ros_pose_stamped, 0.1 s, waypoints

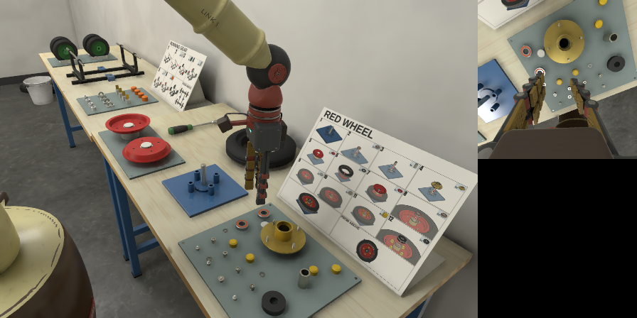R 586 97 166, -1 1 -100, 0 -100 -1, 47. Base. Camera 417 -492 612, 17 84 -52, 98 -19 3
pose: {position: {x: 0.5864, y: 0.0973, z: 0.1664}, orientation: {x: -1.000, y: 0.001, z: 0.007, w: 0.003}}
gripper: {position: 0.0468}
base: {forward: 0.0000, left: 0.0000, turn_left: 0.000}

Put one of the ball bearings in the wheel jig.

pose: {position: {x: 0.6097, y: 0.0716, z: 0.1497}, orientation: {x: -1.000, y: 0.000, z: 0.001, w: -0.001}}
